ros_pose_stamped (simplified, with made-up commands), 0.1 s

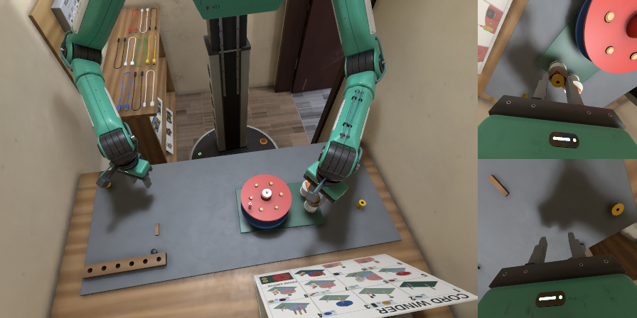R 389 -414 80, 0 1 -100, -53 -85 -1, 44. L 597 120 119, 0 0 -100, -90 -43 0, 35. Base. Camera 878 -197 851, -54 14 -83, 24 97 0
right_pose: {position: {x: 0.3893, y: -0.4142, z: 0.0798}, orientation: {x: -0.962, y: 0.274, z: -0.001, w: 0.003}}
right_gripper: {position: 0.0441}
left_pose: {position: {x: 0.5967, y: 0.1204, z: 0.1186}, orientation: {x: 0.845, y: -0.534, z: 0.000, w: 0.000}}
left_gripper: {position: 0.0346}
base: {forward: 0.0000, left: 0.0000, turn_left: 0.000}

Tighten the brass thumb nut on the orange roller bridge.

right_pose: {position: {x: 0.3894, y: -0.4139, z: 0.0800}, orientation: {x: -0.962, y: 0.274, z: -0.001, w: 0.003}}
left_pose: {position: {x: 0.5967, y: 0.1200, z: 0.1187}, orientation: {x: 0.932, y: -0.362, z: 0.000, w: 0.000}}
left_gripper: {position: 0.0377}
base: {forward: 0.0000, left: -0.0001, turn_left: 0.000}
